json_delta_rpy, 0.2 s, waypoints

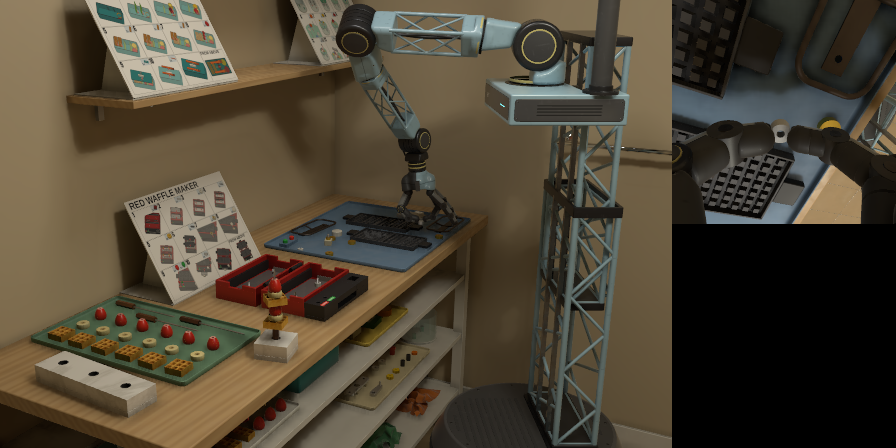R 324 -321 56, -12 1 -99, -98 15 12, 9, tips 0 -20 158, 30 108 169, 0 13 160, -30 108 169. Camera 612 2224 825, 0 -96 -29, -100 0 0

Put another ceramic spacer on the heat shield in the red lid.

{"arm": {"position": {"x": 35.9, "y": 36.0, "z": 27.7}, "rotation": {"roll": 0.2, "pitch": 0.3, "yaw": -10.0}, "grip": 0.00, "thumb": {"thumb_x": 0.0, "thumb_y": 7.5, "thumb_z": -3.6}, "index": {"index_x": 0.0, "index_y": -4.1, "index_z": 2.3}, "middle": {"middle_x": 0.0, "middle_y": -11.5, "middle_z": -5.5}, "ring": {"ring_x": 0.0, "ring_y": -4.4, "ring_z": 2.9}}}
